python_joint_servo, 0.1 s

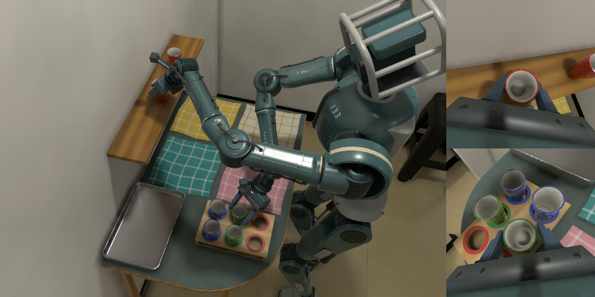R joints 72 -8 -123 93 21 -51 88, 340 181 824, 41 49 -77, 77 -63 1, 67. L joints 90 3 -78 54 64 -64 29, 687 -44 1130, 59 -27 -76, -40 -91 1, 55. Torso joints 461. Base. Camera 239 876 2064, 14 -61 -78, -97 -26 2
right.servo_j([1.251, -0.133, -2.149, 1.631, 0.367, -0.897, 1.530])
right.gripper.move(0.067)
left.servo_j([1.569, 0.055, -1.354, 0.947, 1.119, -1.116, 0.514])
left.gripper.move(0.055)
torso.move(0.461)
base.move(0.000, 0.000, 0.000)

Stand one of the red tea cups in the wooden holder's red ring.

right.servo_j([1.258, -0.130, -2.144, 1.646, 0.372, -0.906, 1.529])
left.servo_j([1.573, 0.056, -1.352, 0.952, 1.120, -1.122, 0.516])
left.gripper.move(0.051)
